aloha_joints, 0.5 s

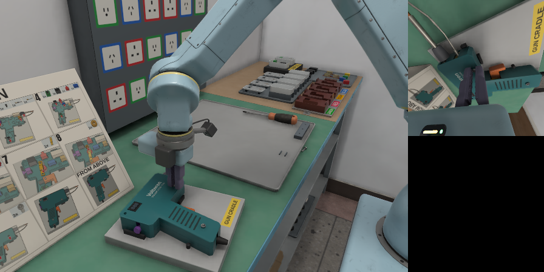R joints 0 35 31 110 -39 48 -59, 498 186 65, 0 1 -100, -100 -5 0, 7. Torso joints 411. Base. Camera 199 555 414, 48 -75 -46, -84 -55 1
[-0.003, 0.611, 0.541, 1.925, -0.674, 0.844, -1.029, 0.09, 0.411, 0.000, 0.000, 0.000]

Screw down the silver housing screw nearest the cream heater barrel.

[-0.220, 0.569, 0.250, 1.912, -0.415, 0.796, -0.068, 0.00, 0.411, 0.000, 0.000, 0.000]
